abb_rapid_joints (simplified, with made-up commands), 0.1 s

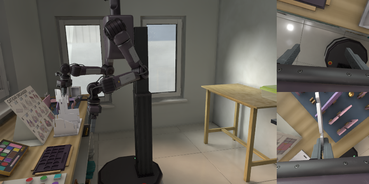R joints 6 13 -33 101 26 -96 43, 465 -140 902, 17 -13 -98, -60 -80 0, 4. L joints -30 -9 43 116 -61 -68 30, 244 371 832, 17 3 -99, 17 -99 0, 110. Torso joints 850. Base. Camera 161 1434 1251, -17 -96 -22, -98 18 -3
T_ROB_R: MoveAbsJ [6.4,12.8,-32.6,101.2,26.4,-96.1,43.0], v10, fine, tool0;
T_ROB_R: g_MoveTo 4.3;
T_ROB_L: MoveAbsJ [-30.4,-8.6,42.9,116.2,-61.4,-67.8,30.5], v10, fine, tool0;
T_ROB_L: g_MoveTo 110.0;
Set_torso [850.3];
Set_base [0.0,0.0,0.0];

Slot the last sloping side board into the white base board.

T_ROB_R: MoveAbsJ [3.7,11.6,-37.0,101.2,23.5,-92.3,40.0], v300, fine, tool0;
T_ROB_R: g_MoveTo 0.0;
Set_base [0.0,0.1,0.0];
